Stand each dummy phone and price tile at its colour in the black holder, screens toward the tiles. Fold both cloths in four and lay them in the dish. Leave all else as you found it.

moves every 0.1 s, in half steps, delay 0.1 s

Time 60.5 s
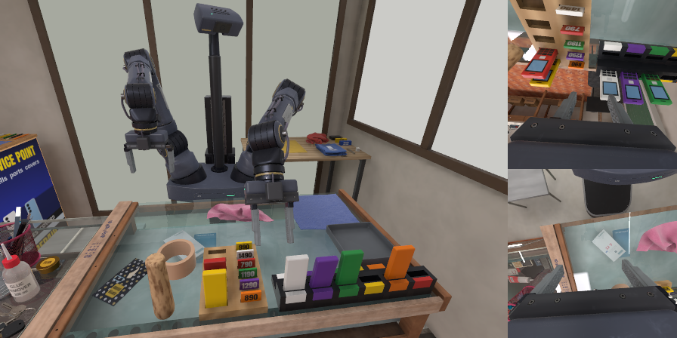C523 R419579423500600500600500508110e391499493 L509584347507582443599500513058e528522455

L414504509
L416506507
L419510504
L423518502
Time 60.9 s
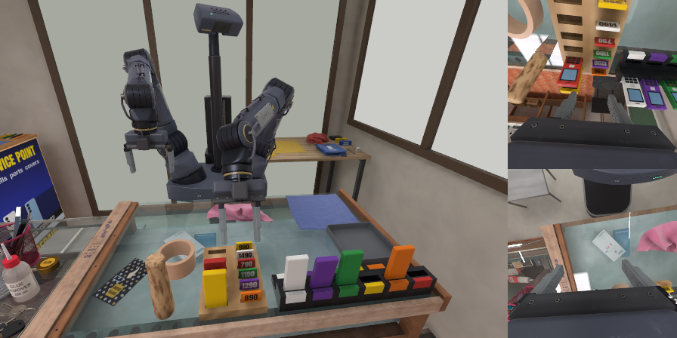C523 R419579423500600500600500508110e391499493 L491586349508582443599500514058e519521453

L438520497
L459520495e476520480
L480522491e488522480
L496524487e495522481
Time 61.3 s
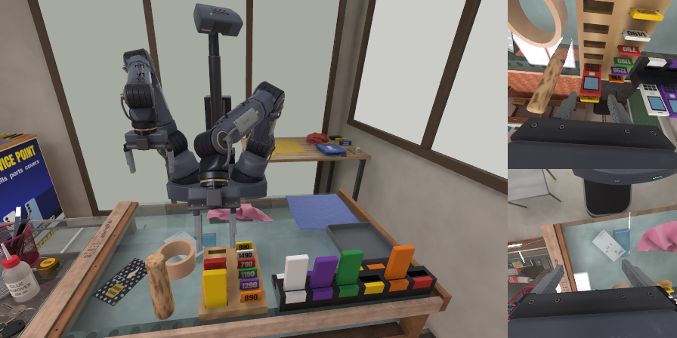C523 R419579423500600500600500508110e391499493 L479590348508582443599500514058e511524450

L503526483
L503526483
L503526483
L505522485
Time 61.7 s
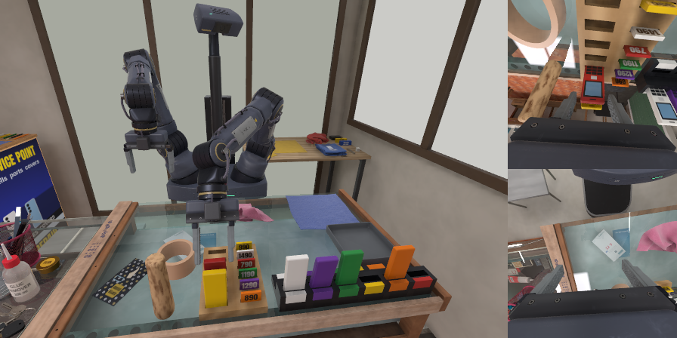C523 R419579423500600500600500508110e391499493 L480596344508582443599500513058e509528446

L505514491
hold
hold
hold
L500498502500500500495
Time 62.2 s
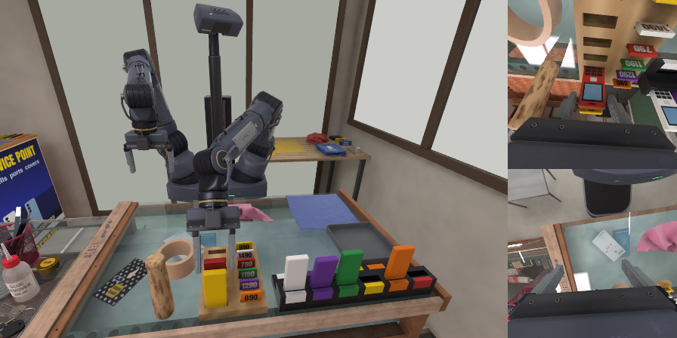C523 R419579423500600500600500508110e391499493 L480599342508582443599500513058e509531444

hold
hold
L501498504500500500495
hold
L500498502500500500495
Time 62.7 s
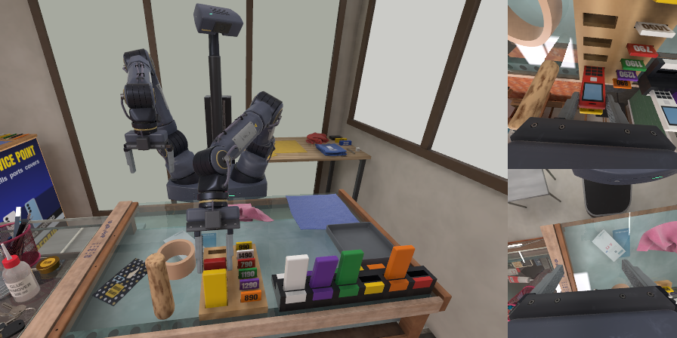C523 R419579423500600500600500508110e391499493 L480599342508582443599500513049e509531444

hold
L500500502500500500495
hold
hold
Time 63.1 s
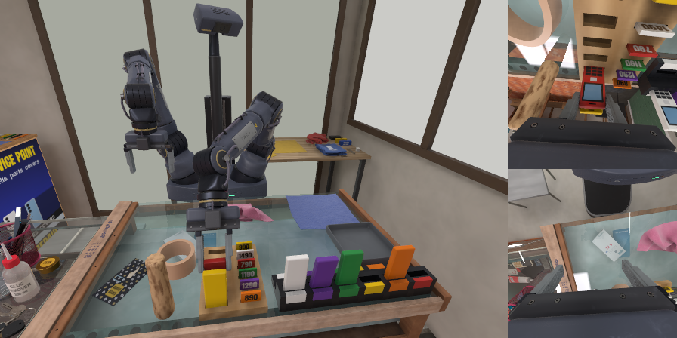C523 R419579423500600500600500508110e391499493 L480599342508582443599500514045e509531444

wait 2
L500488502
L500478502
L500470502
L501468504
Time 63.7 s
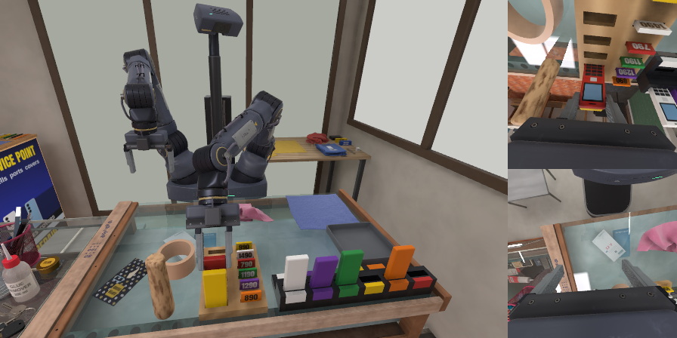C523 R419579423500600500600500508110e391499493 L480596342508582444599500514045e509531444

L501462504
L507458503
L529460503
L554468507
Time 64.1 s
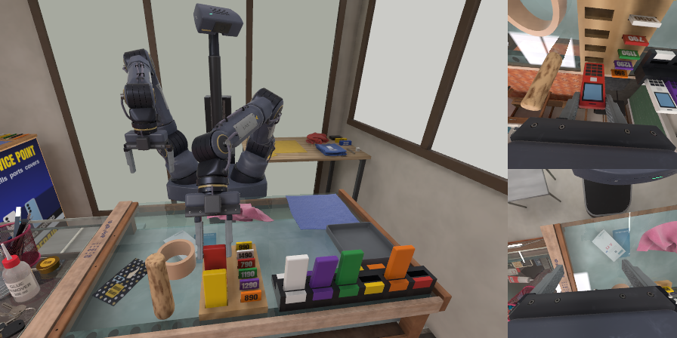C523 R419579423500600500600500508110e391499493 L481589342508582444599500513045e509529446

L575482509
L587492511
L592498514
L592500516
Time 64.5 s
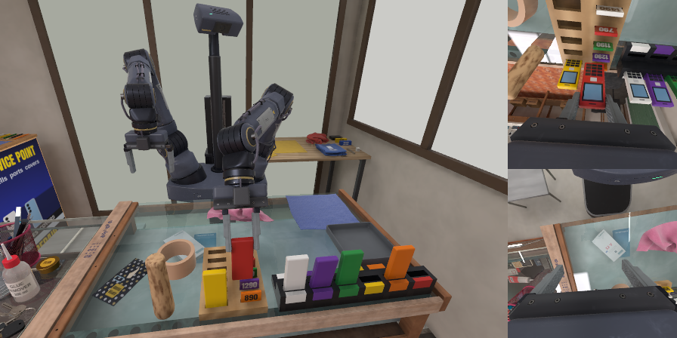C523 R419579423500600500600500508110e391499493 L500586344508582443599500513045e521524450

L590498516
L592498516e556496520
L588498517e554498521
L592498516e549500522
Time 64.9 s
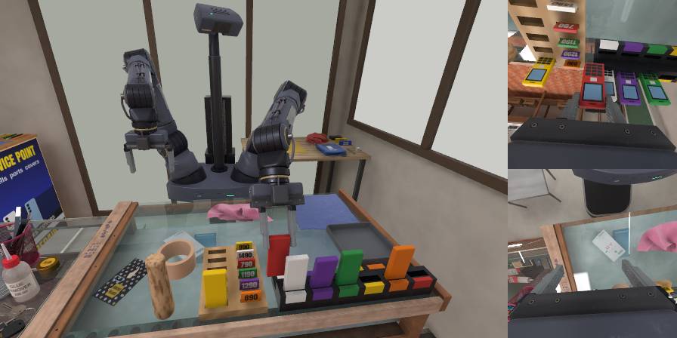C523 R419579423500600500600500508110e391499493 L516586346508582443599500513045e529523454

L590498516e544502521
L590498516e542504521
L590498516e542506521
L590498516
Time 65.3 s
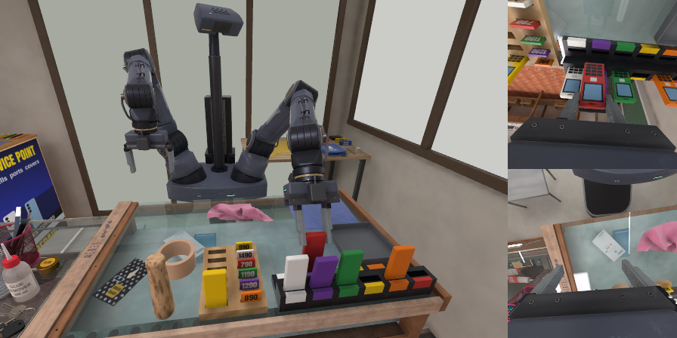C523 R419579423500600500600500508110e391499493 L535586349507582444599500513045e539523459

L590498516
L590498516
L590496516
L593498518
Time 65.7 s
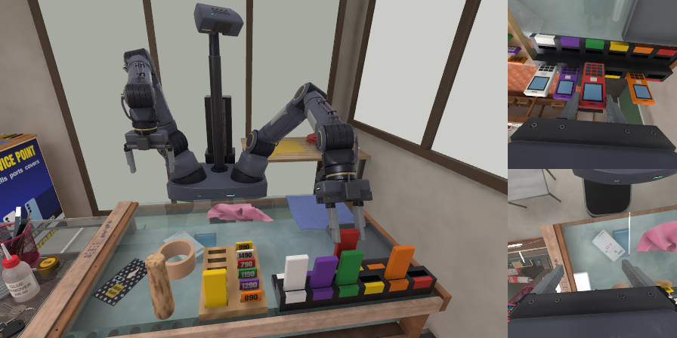C523 R419579423500600500600500508110e391499493 L555586352507582443599500513045e547525462

L588498517
L590498516
L588498517
L590498516
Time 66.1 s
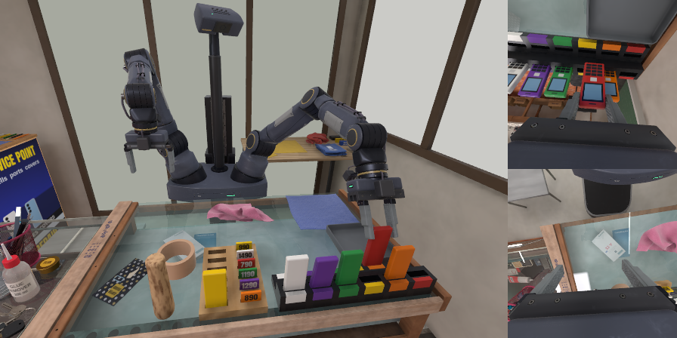C523 R419579423500600500600500508110e391499493 L576586355507582444599500513045e556530465

L590498512
L582498504
L566498494
L544498484
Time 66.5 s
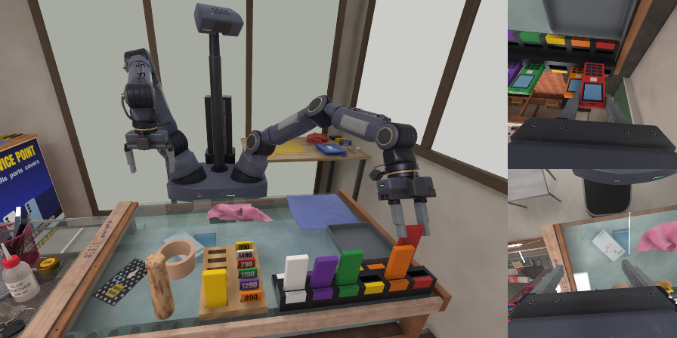C523 R419579423500600500600500508110e391499493 L592586356507582444599500513045e561535464

L525498479
L510500478
L503500481
L500502488
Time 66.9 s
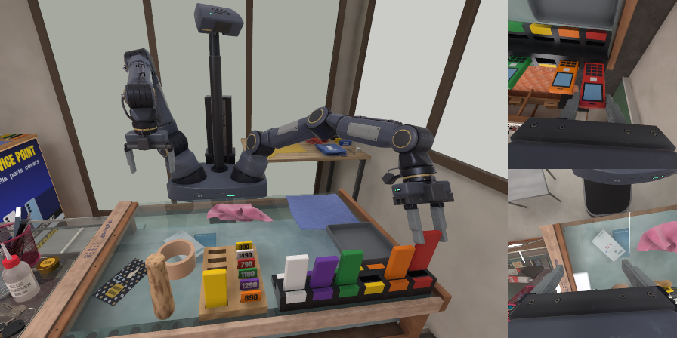C523 R419579423500600500600500508110e391499493 L597586351507582444599500513045e560544456

L499502494
L497500496
hold
hold
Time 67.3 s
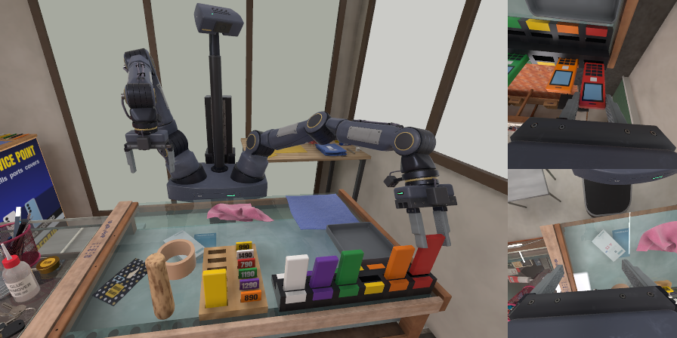C523 R419579423500600500600500508110e391499493 L597587349507582444599500513045e559547453

hold
hold
hold
hold
L496496503
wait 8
L497500505
L497502505
L498504502
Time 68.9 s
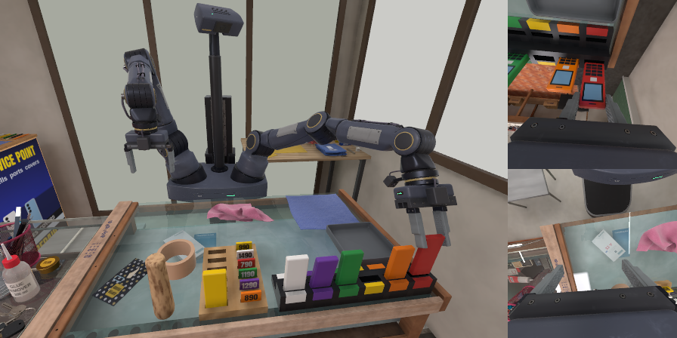C523 R419579423500600500600500508110e391499493 L597587349507582444599500513045e559547453

L498506502
L496508503
L496508503
L498508502
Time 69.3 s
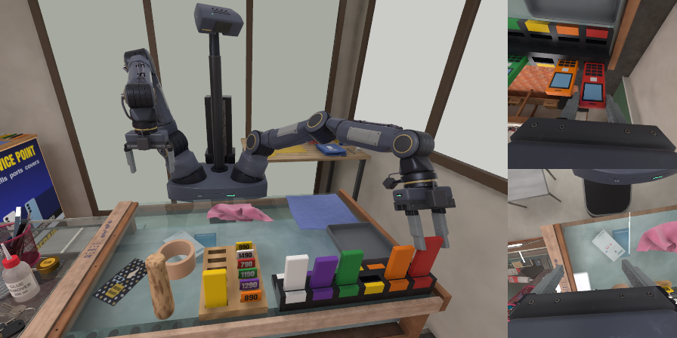C523 R419579423500600500600500508110e391499493 L597589350508582444599500513045e559547454

L498508502
L498510502
L498510502
L498510502
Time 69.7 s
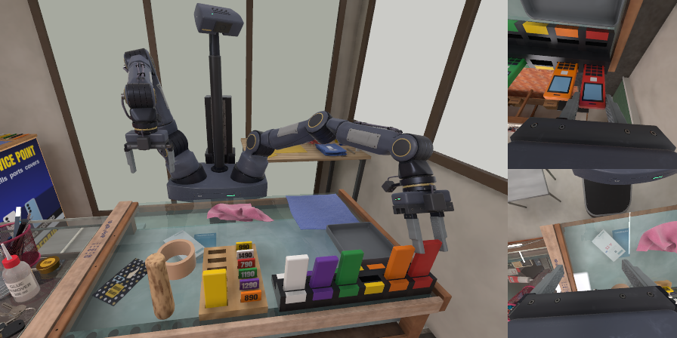C523 R419579423500600500600500508110e391499493 L597591350507582444599500513045e560547454

L498508502
L498508502
L498510502
L498498502
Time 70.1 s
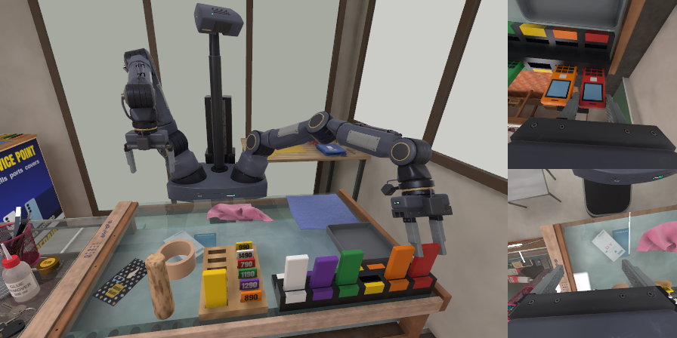C523 R419579423500600500600500508110e391499493 L597593350508582443599500513045e560548455

hold
hold
hold
hold
